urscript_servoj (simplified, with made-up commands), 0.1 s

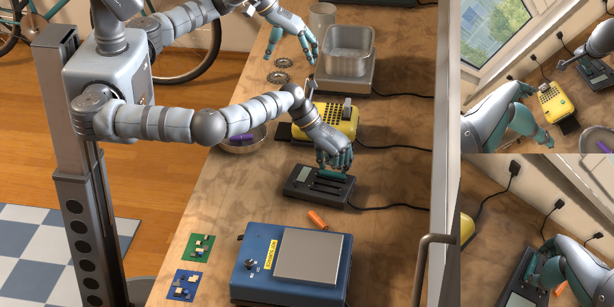R joints 93 7 -101 67 -120 70 -101, 587 9 928, 0 1 -100, 98 -17 0, 24, tips 15 20 125, 15 74 125, 6 43 75, -10 40 66, -21 39 60. L joints 89 58 -53 115 -106 101 -131, 442 216 1105, 0 0 -100, -100 0 0, 96, tips 15 12 123, 21 -106 124, 4 -106 125, -13 -107 122, -28 -104 102. Torso joints 710. Camera 728 -1485 2102, -21 77 -60, 97 23 -5
right: servoj([1.6267, 0.1196, -1.7696, 1.1703, -2.0883, 1.2226, -1.7620])
right: rq_move(192)
right: set_thumb([0.015, 0.020, 0.125])
right: set_index([0.015, 0.074, 0.125])
right: set_middle([0.006, 0.043, 0.075])
right: set_ring([-0.010, 0.040, 0.066])
right: set_little([-0.021, 0.039, 0.060])
left: servoj([1.5491, 1.0158, -0.9171, 2.0099, -1.8515, 1.7641, -2.2870])
left: rq_move(0)
left: set_thumb([0.015, 0.012, 0.123])
left: set_index([0.021, -0.106, 0.124])
left: set_middle([0.004, -0.106, 0.125])
left: set_ring([-0.013, -0.107, 0.122])
left: set_little([-0.028, -0.104, 0.102])
set_torso([0.710])

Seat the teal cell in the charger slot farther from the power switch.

right: servoj([1.6076, 0.1132, -1.7793, 1.1536, -2.0959, 1.2068, -1.7623])
right: rq_move(191)
left: servoj([1.5481, 1.0132, -0.9190, 2.0041, -1.8539, 1.7623, -2.2901])
